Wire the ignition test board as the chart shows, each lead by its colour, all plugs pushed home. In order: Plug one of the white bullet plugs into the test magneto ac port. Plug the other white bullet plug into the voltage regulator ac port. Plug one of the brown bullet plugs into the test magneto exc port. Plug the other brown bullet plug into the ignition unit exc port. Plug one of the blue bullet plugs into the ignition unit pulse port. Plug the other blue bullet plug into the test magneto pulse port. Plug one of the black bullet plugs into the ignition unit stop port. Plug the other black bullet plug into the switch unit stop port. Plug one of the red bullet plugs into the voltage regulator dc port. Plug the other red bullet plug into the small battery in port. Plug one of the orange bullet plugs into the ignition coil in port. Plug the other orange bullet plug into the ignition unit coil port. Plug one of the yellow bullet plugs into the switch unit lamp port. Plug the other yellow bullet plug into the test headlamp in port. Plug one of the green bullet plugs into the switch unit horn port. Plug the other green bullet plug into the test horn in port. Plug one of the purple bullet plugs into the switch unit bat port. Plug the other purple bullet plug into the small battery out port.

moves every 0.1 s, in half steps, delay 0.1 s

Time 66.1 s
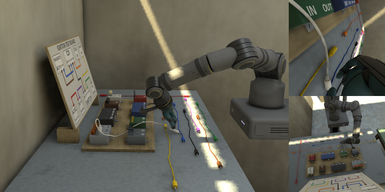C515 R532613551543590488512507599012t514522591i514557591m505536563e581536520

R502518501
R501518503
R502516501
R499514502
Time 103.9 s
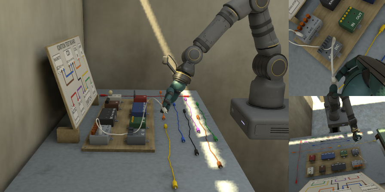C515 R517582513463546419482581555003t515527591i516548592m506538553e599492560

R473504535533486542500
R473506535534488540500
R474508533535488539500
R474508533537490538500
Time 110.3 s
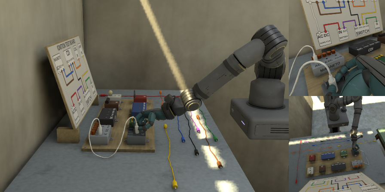C515 R495603520440563451436499577006t517525591i516549592m506538553e599525513

R498488499531500463500t498498500m500499506
R497486501533500459500t499501500m500499506
R499486502533500459500t499502500m500500505
R498486499533500459500m499500504
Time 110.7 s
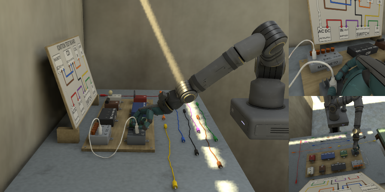C515 R495602520452579461436499577010t515523591i515554592m506537558e600522515

R497486501533500459500
R497486501533500459500e471500515
R497486501530500460500
R499488502523500472500
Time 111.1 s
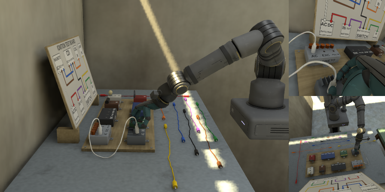C515 R495601520468591474436499577009t515524591i515554592m505537562e597522516

hold
hold
hold
hold
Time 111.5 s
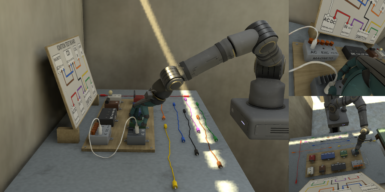C515 R495600520482597486436500577009t515524591i515554592m505537562e594522518

hold
R497498501t500505499i501494499
R495498497
Ri500495500
Ri500495500
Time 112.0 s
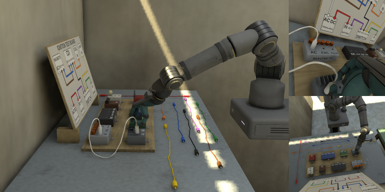C515 R495599520482597486436500577004t515527590i516550592m505537562e593522518

Rt500501500i500495500
Rt500502501i501495500
R502500504t500503500i501496499
R504500505t500503498i501496497
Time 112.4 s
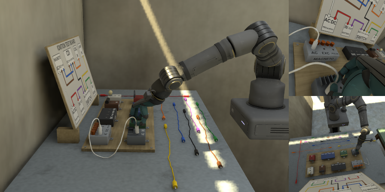C515 R495599519482597486436500577000t515529591i516545592m505536562e593523518

Rt502514492i503487491m500500498
R504502505t503521486i504480484m501500497
R502504504t504524483i506478481
R501506503m500500497
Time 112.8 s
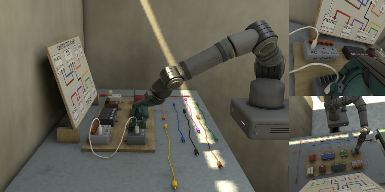C515 R495599520482597486436500577000t515530591i516545592m505537560e594522518

R501510503
R501512503m500500497
R501516503
R501518503
R499520502m500500498
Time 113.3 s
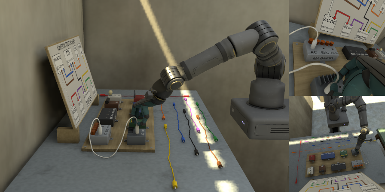C515 R495600520482597485436499577000t515530591i516545592m506537556e594522518

R499522502
R499522502
R501518503t504524482m500501498
hold
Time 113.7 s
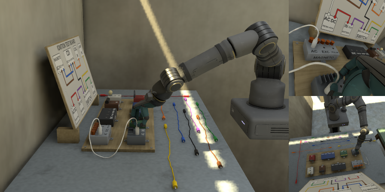C515 R495601520482597485436499577000t515530591i516545592m506537555e593523518

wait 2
R499514502t503522485i505480483
R499508502500500500500t501511494i502491492m500499504
R499504502t500498499i499506498m500500505
R499498502t499492500i498512500m500498507
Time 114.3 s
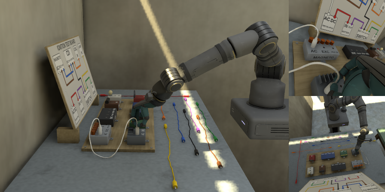C515 R495601520482597485436500577000t515530590i516545592m506537554e593523518

R503492507t499490501i498513501m500500506
R510484511i499508501
R520476517t500497500i500502500
R524464522
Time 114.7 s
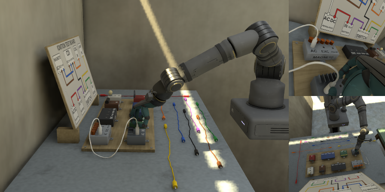C515 R496601520482597485436499577013t514522590i514557592m506537561e594522518

R525436523t500501500
R524408522
R520390520
R518388516
